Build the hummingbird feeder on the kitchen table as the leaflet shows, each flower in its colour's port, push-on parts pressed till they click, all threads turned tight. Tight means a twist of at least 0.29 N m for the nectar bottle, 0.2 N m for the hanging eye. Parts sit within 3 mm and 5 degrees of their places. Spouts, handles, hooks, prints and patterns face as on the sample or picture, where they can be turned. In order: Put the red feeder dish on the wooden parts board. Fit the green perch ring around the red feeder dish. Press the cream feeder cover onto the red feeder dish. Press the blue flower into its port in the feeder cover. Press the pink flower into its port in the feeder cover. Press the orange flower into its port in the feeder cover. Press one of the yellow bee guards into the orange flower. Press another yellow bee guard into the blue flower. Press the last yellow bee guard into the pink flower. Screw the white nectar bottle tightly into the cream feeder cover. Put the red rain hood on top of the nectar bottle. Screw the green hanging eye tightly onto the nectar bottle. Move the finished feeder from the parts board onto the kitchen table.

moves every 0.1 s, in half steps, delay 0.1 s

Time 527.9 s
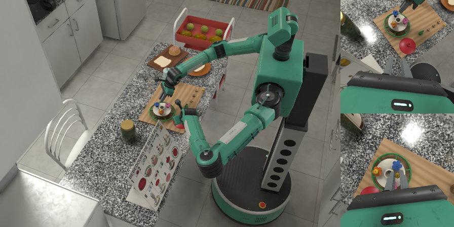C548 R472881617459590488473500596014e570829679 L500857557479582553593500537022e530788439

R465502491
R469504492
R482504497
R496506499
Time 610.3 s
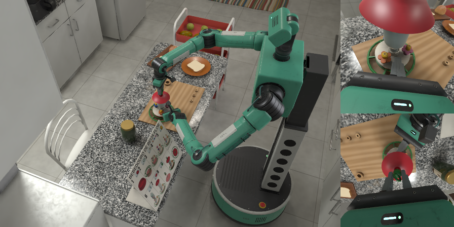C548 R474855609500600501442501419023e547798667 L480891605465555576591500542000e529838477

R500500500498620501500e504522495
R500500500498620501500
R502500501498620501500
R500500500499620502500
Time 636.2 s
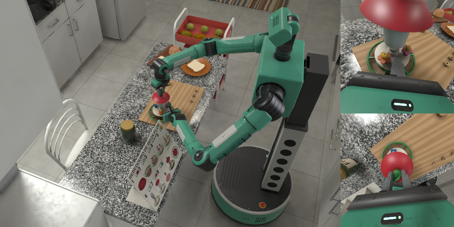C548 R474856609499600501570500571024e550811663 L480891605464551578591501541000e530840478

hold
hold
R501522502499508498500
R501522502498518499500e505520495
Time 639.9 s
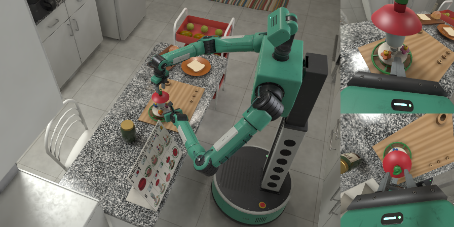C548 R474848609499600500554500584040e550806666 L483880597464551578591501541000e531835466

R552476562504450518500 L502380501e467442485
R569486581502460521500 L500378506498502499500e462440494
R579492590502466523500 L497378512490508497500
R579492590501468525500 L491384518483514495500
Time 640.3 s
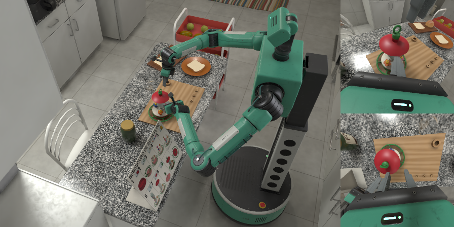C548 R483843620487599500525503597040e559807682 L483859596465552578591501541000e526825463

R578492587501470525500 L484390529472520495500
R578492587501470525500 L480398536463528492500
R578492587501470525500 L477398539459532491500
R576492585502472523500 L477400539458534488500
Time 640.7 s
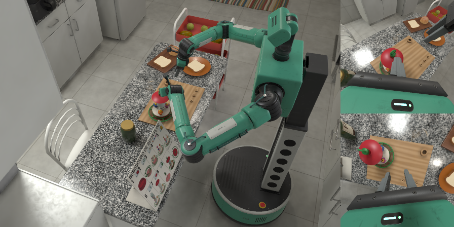C548 R502842641467594496498504600040e590807710 L479833602480570569597504524000e509798476

R569492575502474521500 L480428536458534488500
R558492561501478519500 L481468532459532491500
R544494545501482513500 L489532518472520495500
R529494531502488509500 L496584505490508497500
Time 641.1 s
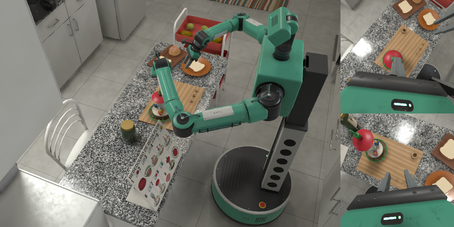C548 R515840657454588490480501598040e614803721 L475821610500588547600500500000e503786497

R515496512501494504500 L500604494
R506498500 L500592492
L501568496
L502548499
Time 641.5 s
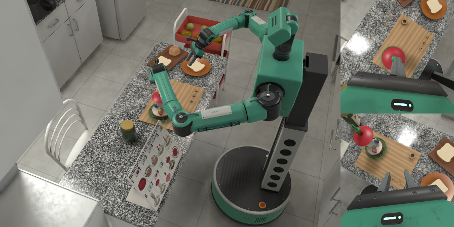C548 R518840660451587488476500597040e619802723 L474841610501589545600499499000e504796497

L502524499
hold
L503498497500500500500
hold
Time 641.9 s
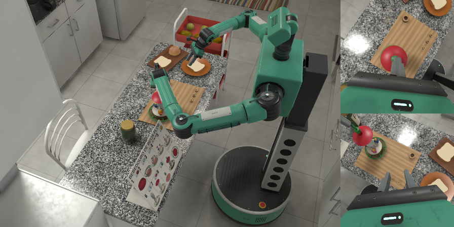C548 R518840660452587488476500597040e619802723 L474846610501589545600499499000e505798497

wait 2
L501498496
R504496495
L501496496
hold
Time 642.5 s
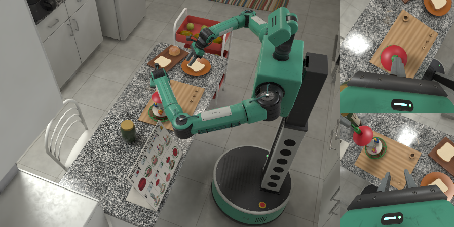C548 R518840660452587488476500597040e619802723 L474846610501589545600499499000e505798497

hold
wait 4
L501498496500500500540
hold
hold
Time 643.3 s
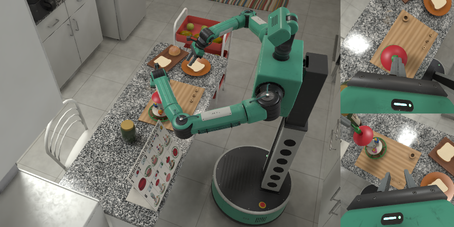C548 R518840660452587488476500597040e619802723 L474846610501589545600499499021e505798497

L502498499
hold
hold
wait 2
L498506499
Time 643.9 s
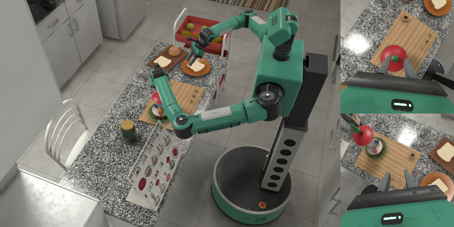C548 R518840660452587488476500597040e619802723 L474846610501589545600499499040e505798497

L492520506502500501500
L492534506
L497544503
L501542498
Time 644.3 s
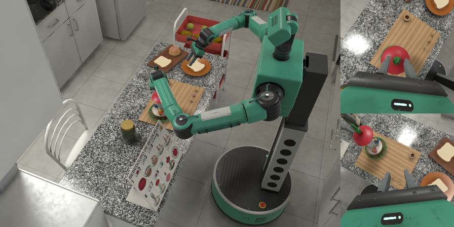C548 R518840660452587488476500597040e619802723 L473853611501589546600499499040e505801499

L503534497
L503522497
hold
hold
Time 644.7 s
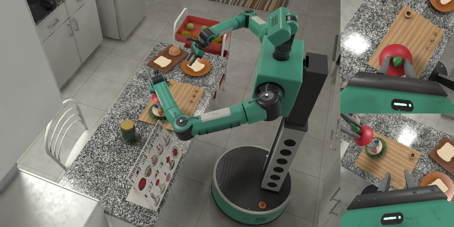C548 R518840660452587488476500597040e619802723 L473858611501589546600499499040e506804499

hold
L501498498499500502460
hold
hold
hold
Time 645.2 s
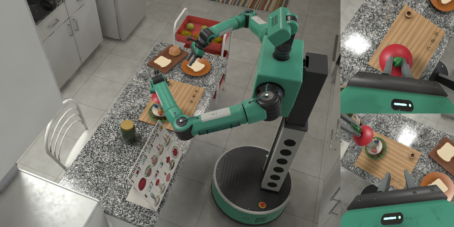C548 R518840660452587488476500597040e619802723 L473858611500589545600500499023e506803499

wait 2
L502484499
L502464499
L501436498
L501412496
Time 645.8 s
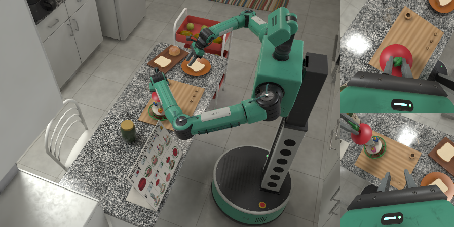C548 R518840660452587488476500597040e619802723 L473851611500589545600500499023e505800499

L501390496502500501500e490448499
L501378496e489440501
L491382481500492500500e492440490
L476396452500482500500e499450465
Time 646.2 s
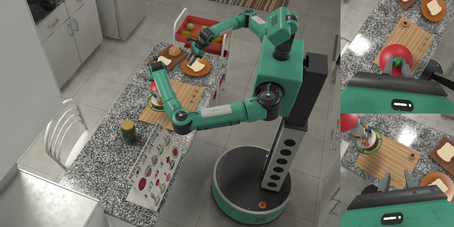C548 R518840660452587488476500597040e619801723 L473831611500589545600500500023e503791498

L459426421502472501500e506466439
L448464395502464501500e513484421
L441490382500458500500e519494416
R501498498 L439496382500458500500e521496421
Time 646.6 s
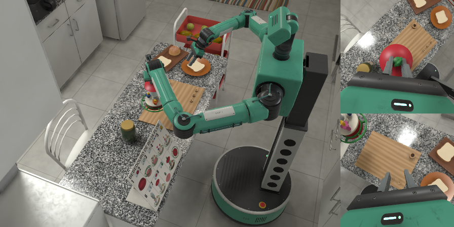C548 R518840660452587488476500597040e619801723 L463818593490589545598500522023e505783486

L440496384500458500500e524496426
L441498382500458500500e525496432
L441498382500456500500
L441498380498456501500
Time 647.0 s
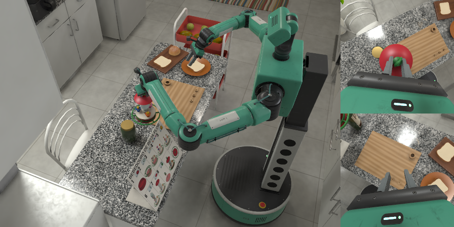C548 R518840660452587488476500597040e619802723 L448818565475589539584499555023e511782466

L441496380498458501500
L441496380500458500500
L443496381500458500500
L441496380499458502500
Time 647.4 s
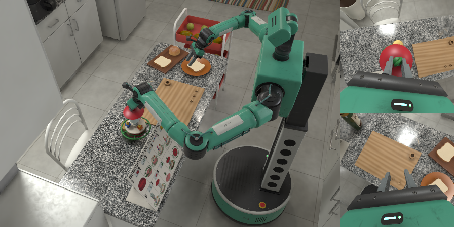C548 R518840660452587488476500597040e619802723 L437818543466589530566500576023e516781457

L443496383499458502500e515490475
L443498381500456500500
L445500381500456500500
L445510383499458502500
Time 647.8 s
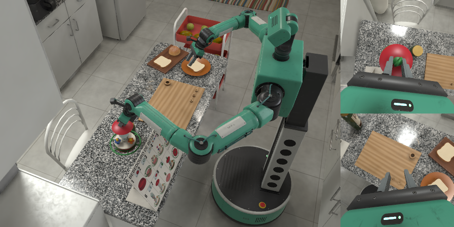C548 R518840660452587488476500597040e619802723 L422819514457589516535500594023e520780450

L456538403499466502500
L472578434500476500500
L488608468498488499500
L497620489
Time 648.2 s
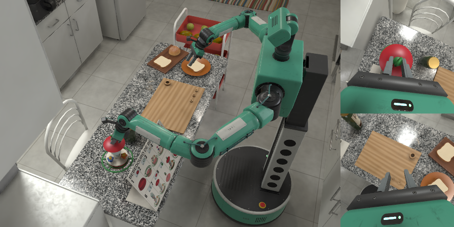C548 R518840659452587488476500597040e619802723 L415834499455589508517500599023e521785449

L502610499
L506592502500500500500e496534514
L505568504e494524515
L504546501e494516513
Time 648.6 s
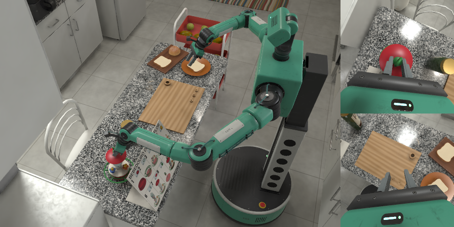C548 R518840660452587488476500597040e619801723 L414854499455589507516500599023e521793450

L504530501
L504522501
L504516501
hold
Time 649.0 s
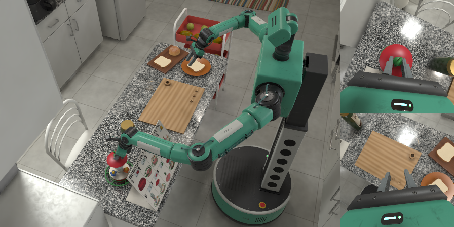C548 R518840660452587488476500597040e619802723 L415860499455589508516500599023e521795451

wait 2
L502498501
L502496501
L502494501
hold
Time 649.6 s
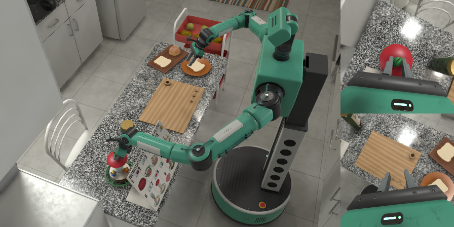C548 R518840660452587488476500597040e619802723 L414860499455589507516500599023e521795451

hold
hold
hold
L504494501
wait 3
L504496501500500500527
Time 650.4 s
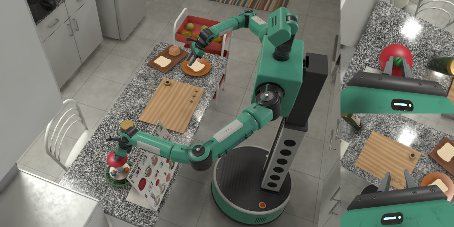C548 R518840660452587488476500597040e619802723 L415860499455589507516500599023e521795451

hold
hold
hold
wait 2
L502488499
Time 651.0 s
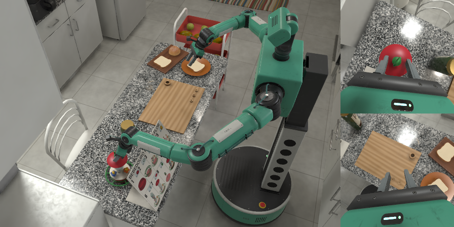C548 R518840660452587488476500597040e619802723 L415860499455589507516500599050e521794451

L502470501
L505448504
L511430507499502502500
L530428520501506502500
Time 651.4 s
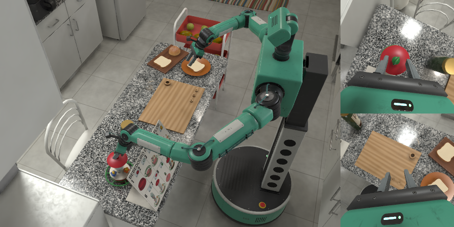C548 R518840660452587488476500597040e619802723 L415850500454589507517500599050e522791449

L558446545501510502500
L574466557501512504500
L570478556501512504500
L556486544501510502500
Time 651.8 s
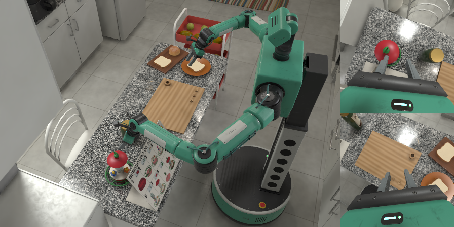C548 R518840660452587488476500597040e619802723 L428842510452587512525501597050e526788443

L542492534501508502500
L528496520
hold
L504498501
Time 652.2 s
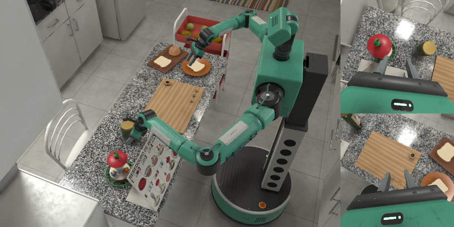C548 R518840660452587488476500597040e619802723 L434841515452587514528500596050e527788442

L502498501
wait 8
L502500501
hold
hold
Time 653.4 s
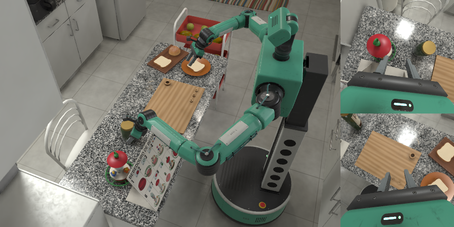C548 R518840660452587488476500597040e619802723 L434841515452587514528500596050e527788442

hold
hold
hold
hold
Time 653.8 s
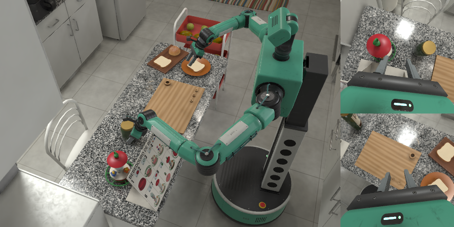C548 R518840660452587488476500597040e619802723 L434841515452587514528500596050e527788442

hold
hold
hold
hold
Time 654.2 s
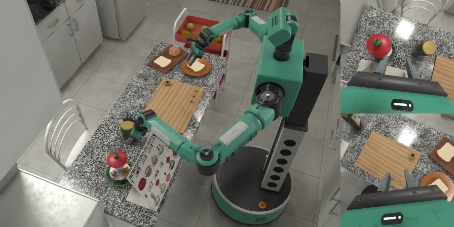C548 R518840660452587488476500597040e619802723 L434841515452587514528500596050e527788442

done
